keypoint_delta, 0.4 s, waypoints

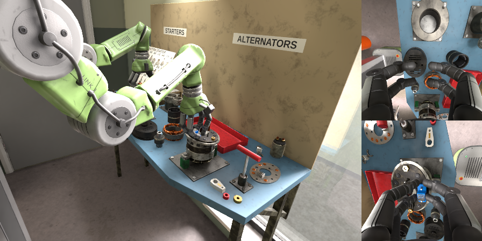R 71 347 634, 17 98 12, -79 21 -57, 5, tips 19 -11 145, 18 10 145, -18 14 147, -18 -16 147. L -167 307 957, 0 100 -1, 82 0 58, 22, tips 18 19 131, 18 -19 130, -18 -18 130, -18 18 130. Base. Camera 500, 2 43 90, 100 -4 0

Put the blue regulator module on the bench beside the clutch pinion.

R500500500496502497504500503t500504498i500494497m500488495r500512495 L500500500497500498504500503t500500500i500500500m500501500r500499500 B500500500
